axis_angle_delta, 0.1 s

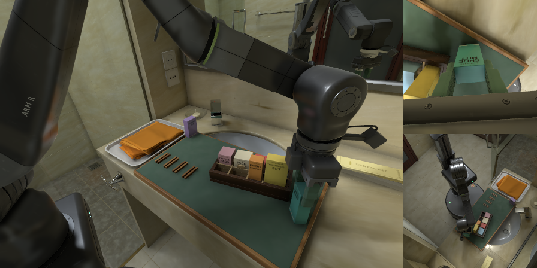R 582 -317 111, 0 1 -100, -67 -74 -1, 40. Camera 252 -449 463, 46 72 -52, 80 -59 -10

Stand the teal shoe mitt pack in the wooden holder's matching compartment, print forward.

position: 0.0 0.1 4.1; rotation: -0.42 -0.23 0.88 0.6; gripper: 3.8
